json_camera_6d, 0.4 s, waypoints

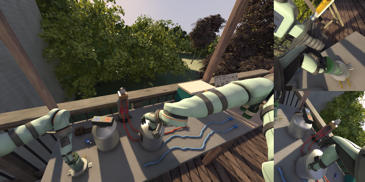R 58 183 453, -1 85 53, -55 -45 70, 63, tips 12 1 104, 20 77 105, 5 77 106. L -323 320 448, -2 85 52, -59 -43 68, 22, tips 13 -21 104, 20 -56 105, 5 -56 105. Base. Camera 667, 1 -85 -53
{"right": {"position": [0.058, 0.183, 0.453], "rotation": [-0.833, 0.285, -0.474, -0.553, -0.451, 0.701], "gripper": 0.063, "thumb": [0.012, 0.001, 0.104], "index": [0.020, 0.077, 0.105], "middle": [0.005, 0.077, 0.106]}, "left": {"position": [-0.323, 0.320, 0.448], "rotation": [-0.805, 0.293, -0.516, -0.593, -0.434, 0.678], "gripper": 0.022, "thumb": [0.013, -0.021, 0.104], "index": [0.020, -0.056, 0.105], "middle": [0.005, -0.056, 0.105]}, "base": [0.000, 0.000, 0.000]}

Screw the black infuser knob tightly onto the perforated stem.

{"right": {"position": [0.058, 0.183, 0.453], "rotation": [-0.833, 0.284, -0.475, -0.553, -0.451, 0.700], "gripper": 0.063, "thumb": [0.012, 0.002, 0.104], "index": [0.020, 0.077, 0.105], "middle": [0.005, 0.077, 0.106]}, "left": {"position": [-0.322, 0.321, 0.448], "rotation": [-0.976, -0.146, 0.164, 0.217, -0.516, 0.829], "gripper": 0.007, "thumb": [0.013, -0.033, 0.102], "index": [0.019, -0.050, 0.104], "middle": [0.005, -0.052, 0.104]}, "base": [0.000, 0.000, 0.000]}
